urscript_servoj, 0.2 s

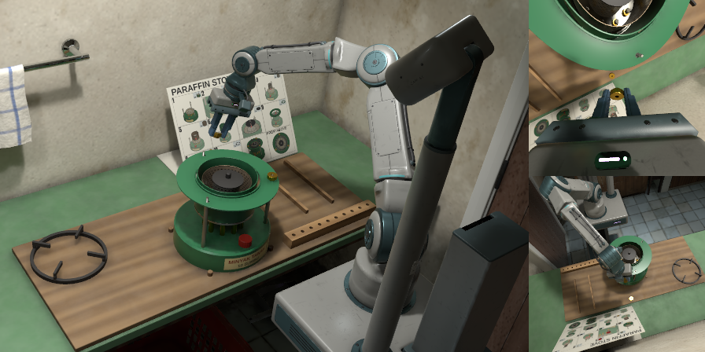R joints 33 47 57 86 -32 56 -139, 661 62 255, 14 24 -96, 26 93 27, 25. Torso joints 574. Base. Camera -630 977 1253, 62 -53 -58, -58 -81 12
servoj([0.5823, 0.8272, 0.9891, 1.4940, -0.5539, 0.9714, -2.4224])
rq_move(198)
set_torso([0.574])
set_base([0.000, 0.000, 0.0000])

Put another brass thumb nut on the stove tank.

servoj([0.6564, 0.7891, 1.1059, 1.6113, -0.6242, 0.8954, -2.6800])
rq_move(209)
set_base([0.000, 0.000, -0.0005])
